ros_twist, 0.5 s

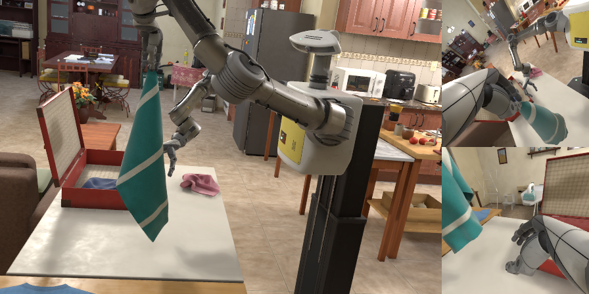R 553 -168 182, 5 64 -77, 100 -2 5, 48, tips 13 18 134, 25 83 135, 7 83 135, -11 83 131. L 630 77 608, 0 1 -100, 28 96 0, 0, tips 18 -47 132, 25 -63 135, 7 -62 134, -11 -58 131. Base. Camera 719 1344 762, -24 -93 -29, -97 21 11

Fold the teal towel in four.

right_twist: {linear: {x: 0.000, y: 0.000, z: 0.000}, angular: {x: 0.00, y: 0.00, z: 0.00}}
right_gripper: {position: 0.049}
right_thumb: {thumb_x: 0.000, thumb_y: 0.000, thumb_z: 0.000}
right_index: {index_x: 0.000, index_y: 0.000, index_z: 0.000}
right_middle: {middle_x: 0.000, middle_y: 0.000, middle_z: 0.000}
right_ring: {ring_x: 0.000, ring_y: 0.000, ring_z: 0.000}
left_twist: {linear: {x: 0.000, y: 0.004, z: 0.000}, angular: {x: 0.00, y: 0.00, z: 0.00}}
left_gripper: {position: 0.000}
left_thumb: {thumb_x: 0.000, thumb_y: 0.000, thumb_z: 0.000}
left_index: {index_x: 0.000, index_y: 0.000, index_z: 0.000}
left_middle: {middle_x: 0.000, middle_y: 0.000, middle_z: 0.000}
left_ring: {ring_x: 0.000, ring_y: 0.000, ring_z: 0.000}
cmd_vel: {linear: {x: 0.000, y: 0.000}, angular: {z: 0.000}}
